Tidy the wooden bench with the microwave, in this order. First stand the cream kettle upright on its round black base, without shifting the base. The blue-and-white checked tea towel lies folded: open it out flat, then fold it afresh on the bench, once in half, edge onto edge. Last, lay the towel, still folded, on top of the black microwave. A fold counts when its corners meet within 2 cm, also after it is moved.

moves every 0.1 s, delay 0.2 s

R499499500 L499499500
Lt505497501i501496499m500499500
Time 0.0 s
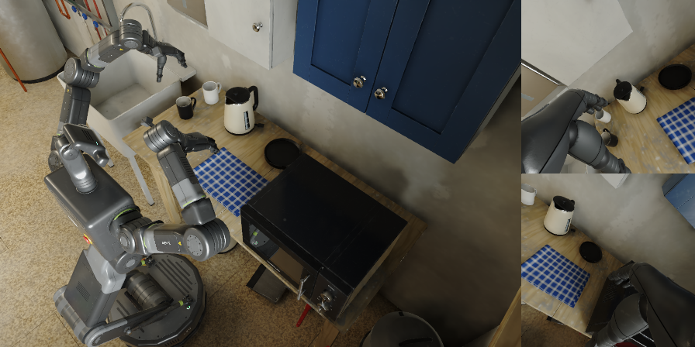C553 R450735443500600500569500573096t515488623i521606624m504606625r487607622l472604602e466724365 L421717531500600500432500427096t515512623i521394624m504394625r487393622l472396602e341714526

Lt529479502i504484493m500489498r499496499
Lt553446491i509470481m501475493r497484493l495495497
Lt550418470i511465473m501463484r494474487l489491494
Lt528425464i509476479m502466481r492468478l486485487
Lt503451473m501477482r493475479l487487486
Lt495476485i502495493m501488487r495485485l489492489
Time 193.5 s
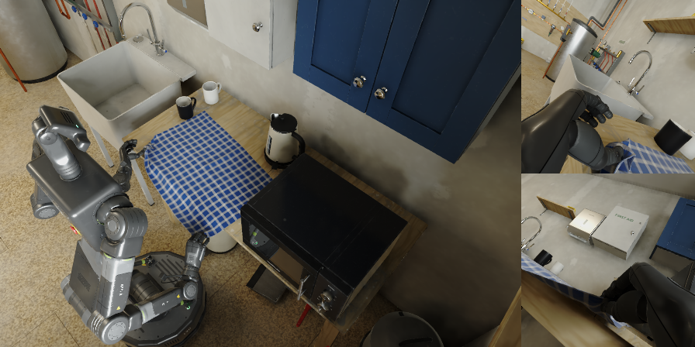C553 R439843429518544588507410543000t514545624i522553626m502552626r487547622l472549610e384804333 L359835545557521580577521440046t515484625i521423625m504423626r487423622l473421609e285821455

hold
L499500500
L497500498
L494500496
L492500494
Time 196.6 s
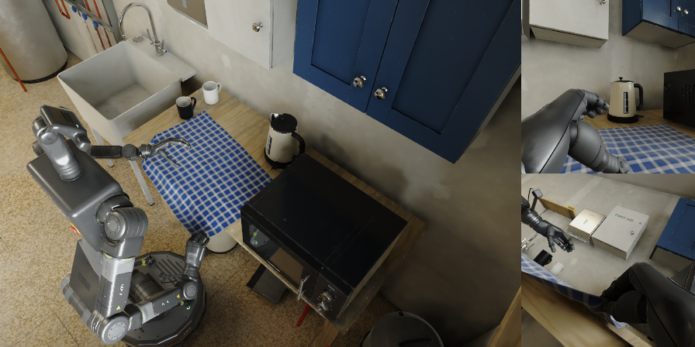C553 R439843429518544588507410543000t514545624i522553626m502552626r487547622l472549610e384804333 L416819515582551472443564449085t515503625i521403626m504403626r487403622l472403606e286804515

L494511500512513514500
L491511502512512514500
L488510506511512515500
L486510508511511515500
L484510510511511515500
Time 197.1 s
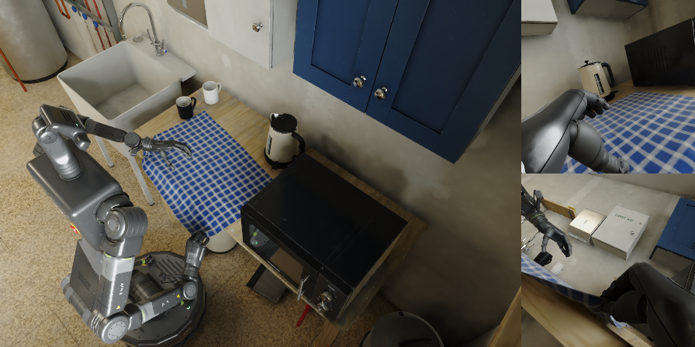C553 R439843429518544588507410543000t514545624i522553626m502552626r487547622l472549610e384804333 L412826513557576468418554480085t515503625i521403626m504403626r487402622l472403606e293778537

L481509513511510516500
L478508516511509517500
L476507520512509518500
L467505526514510522500e516448503
Re499501501 L456502536516510527500e503458498
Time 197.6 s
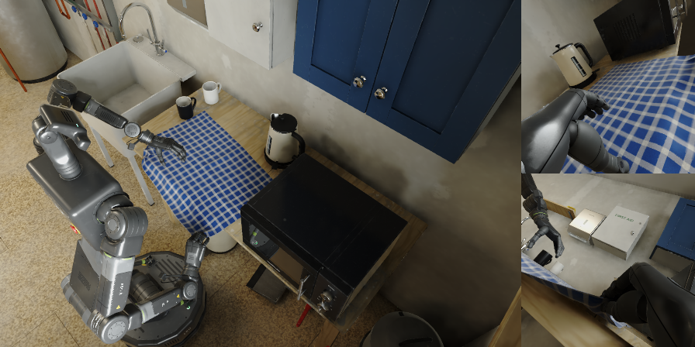C553 R439843429518544588507410543000t514545624i522553626m502552626r487547622l472549610e384804333 L401832520526594478404528507085t515503625i521403626m504403626r487403622l472403606e304748546

L446496545518509531500e484476494
L442492547517507532500e471496492
L458490534512504523500e477503494
L481495516506501511500
hold
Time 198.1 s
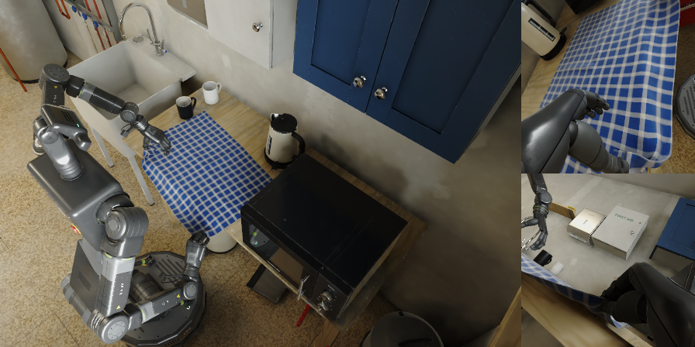C553 R439843429518544588507410543000t514545624i522553626m502552626r487547622l472549610e383805333 L375831540478598504405478522085t515503625i521403626m504403626r487402622l472403606e297738544

hold
R502500501500499500500
hold
hold
hold
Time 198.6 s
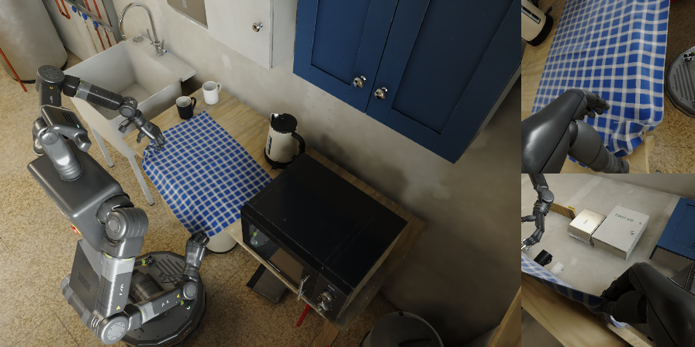C553 R439843429518544588507410543000t514545624i522553626m502552626r487547622l472549610e384805333 L372830542473596507406472522085t515503625i521403626m504403626r487402622l472403606e297738544

hold
R501500500 L502500499
hold
hold
hold
L500503500500501500500
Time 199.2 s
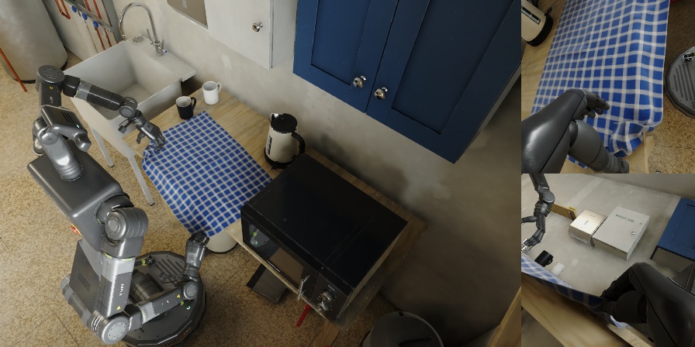C553 R439843429518544588506410543000t514545624i522553626m502552626r487547622l472549610e384805333 L372830541473596507406472522085t515503625i521403626m504403626r487402622l472403606e297738544

L498508499e496508500
L495513498500501500500e496514500
L494517498500502500500e495516500
L492517499e492517499
L490514500e489515497
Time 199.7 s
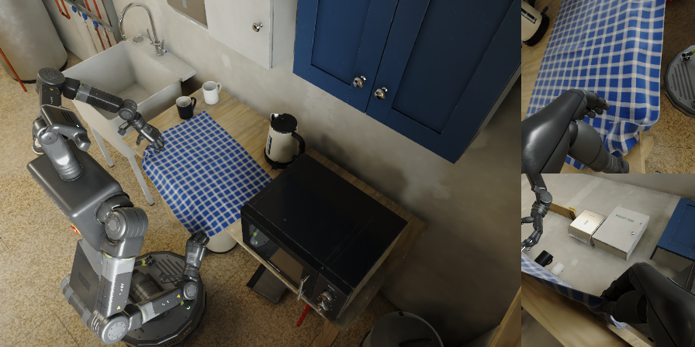C553 R439843429518543588506410543000t514545624i522553626m502552626r487547622l472549610e384804333 L370835541473596507407472524085t515503625i521403626m504403626r487402622l472403606e295742544

L486508502e483513493
L483503505500498500500e478511491
L481499507500497500500e478509490
L481499507499497500500e480506490
L481499507500497500500
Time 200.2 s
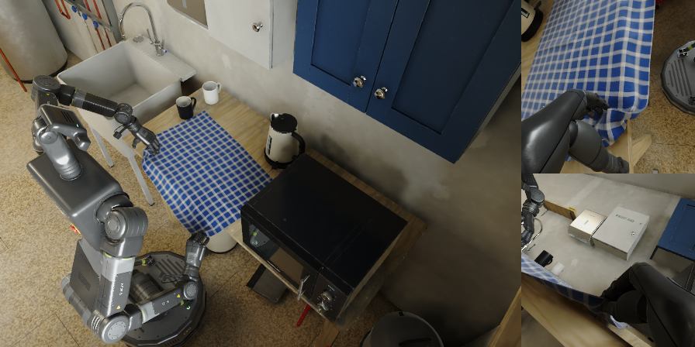C553 R439843429518544588506410543000t514545624i522553626m502552626r487547622l472549610e384804333 L362839542473596507406472522085t515503625i521403626m504403626r487402622l472403606e286748541

L480499507500497500500
L478500506500497500500
L475500504500497500500
L472500503500496500500
L470500502500496499500
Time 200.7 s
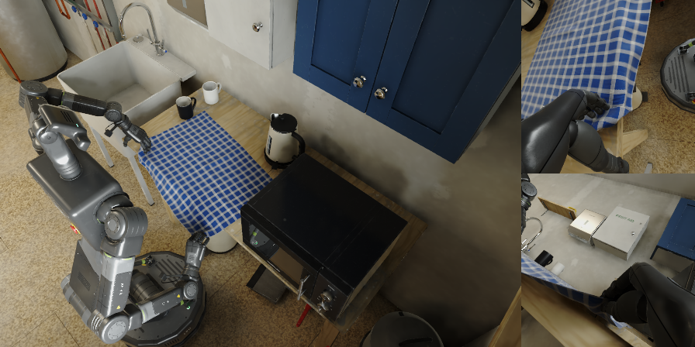C553 R439843429518544588506410543000t514545624i522553626m502552626r487547622l472549610e384804333 L352839545474596505405473518085t515503625i521403626m504403626r487402622l472403606e278749536

L470500502499496499500
L471500502499496499500
L471500502500496500500
L470500502500496500500
L471498501500496500500
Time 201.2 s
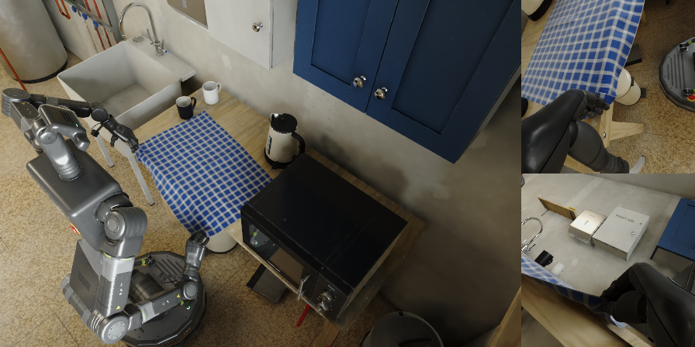C553 R439843429518544588506410543000t514545624i522553626m502552626r487547622l472549610e384804333 L337839546475597503404475511085t515503625i521403626m504403626r487402622l472403606e265750526

L474494501500496499500
L483483501
L492473501e487505480
L498471500e490504485
L500476500e494503490
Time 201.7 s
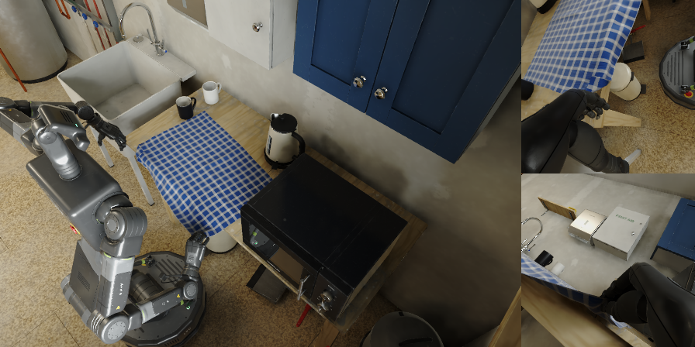C553 R439843429518544588506410543000t514545624i522553626m502552626r487547622l472549610e384804333 L324835546476597502403476506085t515503625i521403626m504403626r487402622l472403606e254750514

L501486500
hold
hold
hold
hold
L513501498500502501500
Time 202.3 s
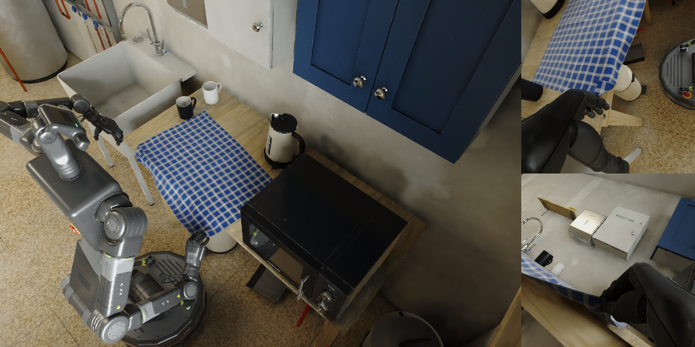C553 R439843429518544588506410543000t514545624i522553626m502552626r487547622l472549610e384804333 L324827546476597502403476506085t515503625i521403626m504403626r487402622l472403606e251751510

L527504495500505501500
L543507492500508502500
L553509490500510502500
L555510489500511502500
L550512490500510501500
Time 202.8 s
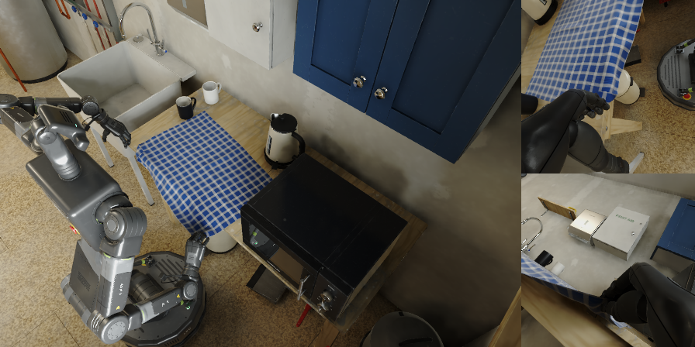C553 R439843429518544588506410543000t514545624i522553626m502552626r487547622l472549610e384804333 L335829544474597504404474514085t515503625i521403626m504403626r487402622l472403606e257750518

L534514493500507500500
L517516496
L506515498501501500500
L501513500
L496508503
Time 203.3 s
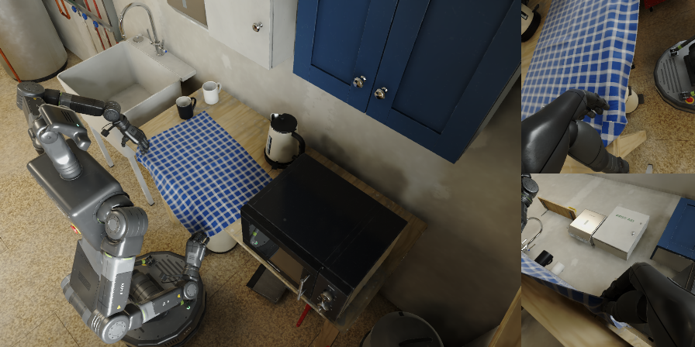C553 R439843429517544588506410543000t514545624i522553626m502552626r487547622l472549610e384804333 L353837541473596507407472525085t515503625i521403626m504403626r487402622l472403606e275750535

L492504505
L487500507
L485499508
L484499509
L484500509
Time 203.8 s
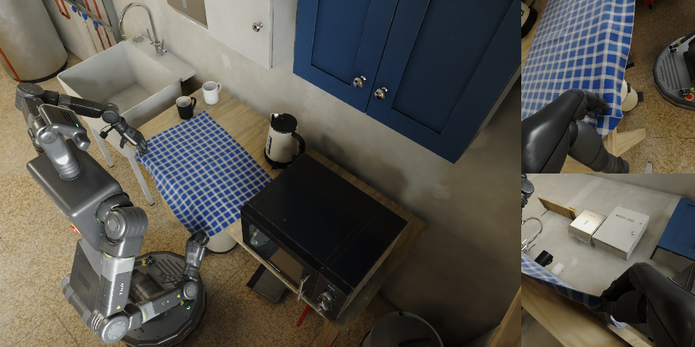C553 R439843429518544588506410543000t514545624i522553626m502552626r487547622l472549610e384804333 L349840543473596508407472525085t515503625i521403626m504403626r487402622l472403606e274750534

L483500509
L482500508499499500500
L481500507500498500500
L479500506500497500500
L478499505500496500500
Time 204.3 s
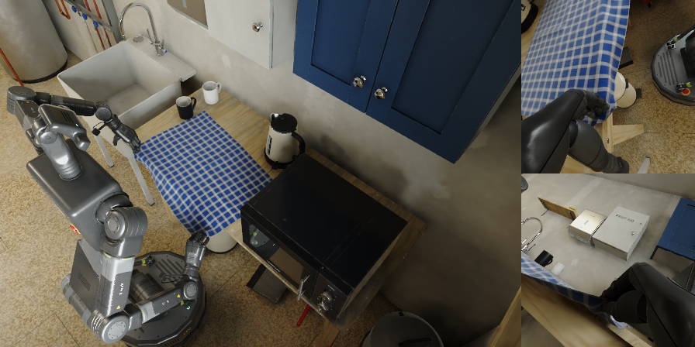C553 R439843429518544588506410543000t514545624i522553626m502552626r487547622l472549610e384804333 L340840547474596507407473525085t515503625i521403626m504403626r487402622l472403606e268750529

L478499505499495499500
L479498505500495499500
L481494505500496500500
L486483504500497500500e486501482
L493472502e486503482
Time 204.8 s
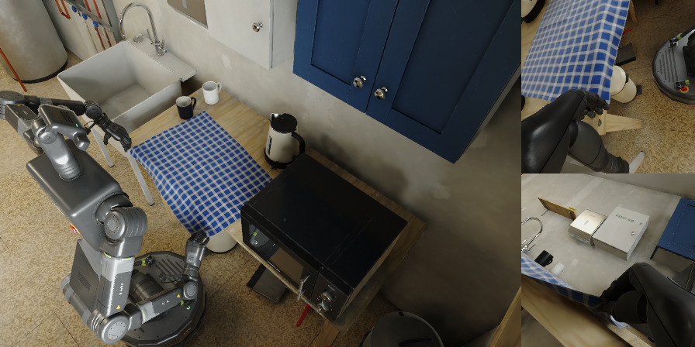C553 R439843429518544588506410543000t514545624i522553626m502552626r487547622l472549610e384804333 L328839549475597505405474517085t515503625i521403626m504403626r487402622l472403606e260749522

L498470500
L501475500
L502486500
hold
hold
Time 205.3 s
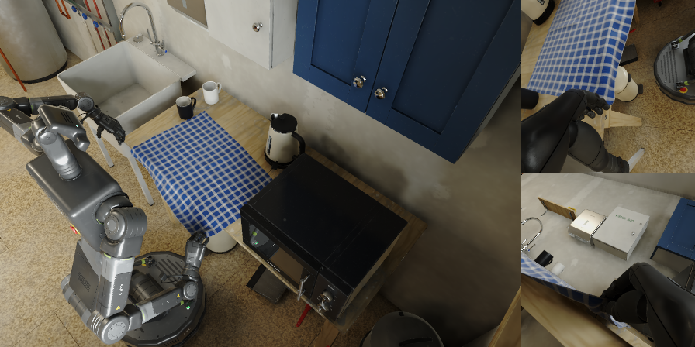C553 R439843429518544588506410543000t514545624i522553626m502552626r487547622l472549610e384804333 L325828550475597505405474516085t515503625i521403626m504403626r487402622l472403606e255750515

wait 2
Rt506535481i497477489m503489494 Lt500498500i500502500m500502500r500502500l500502501
Rt504521490i498488495m502498497r499508501l498506501 Lt500493500i500507500m500507500r500508500l500504502
Rt502492499i499511501m501515500r499519501l498518502 Lt500497500i500501500m500500499r500505500
Rt501471500i499522500m500525499r500529500l500530500 Lt500485501i500507501m500503500r500505500l500504502
Rt502468501i499525498m501522499r500521500l502525499 Lt500498500i500503500m500503500l500503501
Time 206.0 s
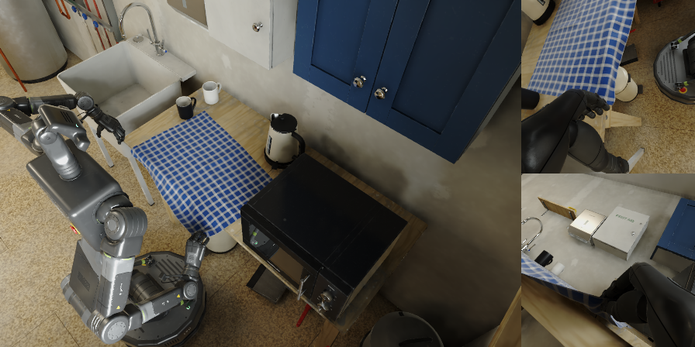C553 R439843429518544588506410543000t514546624i522553626m504553626r487549622l472550610e384804333 L325827550475597504405474516080t515501625i521406626m504405626r487405622l472404607e255750515

Rt500473500i499519498m500515499r502510499 Lt500498499i500503499m500505500r500504500l500503501
Rt500489500i500509499m500505500r501506499l502506499 Lt500502499i500501499m500505500
Ri500502500 Lt500497500m500501500
Lt501482499i500510500m500506499
Rt500501500r500502500 Lt500500499i500501500m500501500
